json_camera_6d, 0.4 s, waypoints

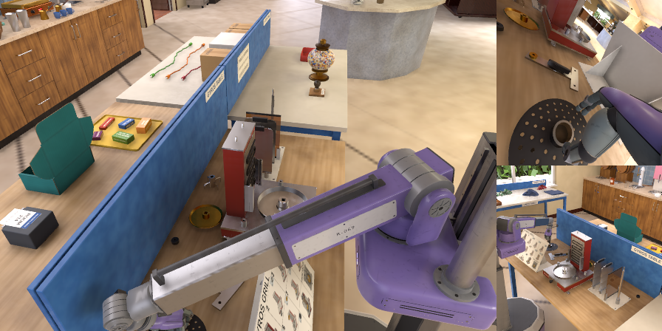R -216 461 975, 1 81 59, 85 -32 42, 61, tips 15 10 122, 23 86 123, 7 86 123, -8 31 78, -18 32 71. Base. Camera 1021, -1 -81 -59
{"arm": {"position": [-0.216, 0.461, 0.975], "rotation": [-0.529, -0.500, 0.686, 0.848, -0.319, 0.423], "gripper": 0.061, "thumb": [0.015, 0.010, 0.122], "index": [0.023, 0.086, 0.123], "middle": [0.007, 0.086, 0.123], "ring": [-0.008, 0.031, 0.078], "little": [-0.018, 0.032, 0.071]}, "base": [0.000, 0.000, 0.000]}

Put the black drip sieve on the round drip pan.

{"arm": {"position": [-0.216, 0.469, 0.980], "rotation": [-0.526, -0.497, 0.690, 0.851, -0.315, 0.421], "gripper": 0.061, "thumb": [0.015, 0.009, 0.122], "index": [0.024, 0.085, 0.123], "middle": [0.007, 0.085, 0.123], "ring": [-0.009, 0.031, 0.078], "little": [-0.018, 0.033, 0.071]}, "base": [0.000, 0.001, 0.000]}
